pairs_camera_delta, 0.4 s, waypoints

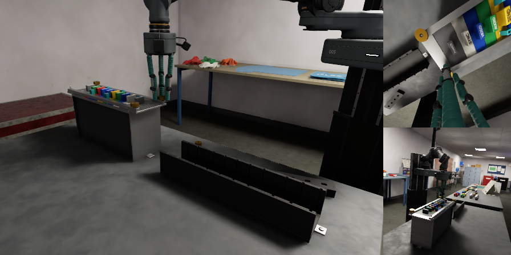R -102 -108 826, -2 93 36, -90 -17 39, 30. Base. Camera 408, 2 -93 -36

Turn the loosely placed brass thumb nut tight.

position x=+0 y=+0 z=+0 rotation rx=+0.6 ry=-47.5 rz=-18.7
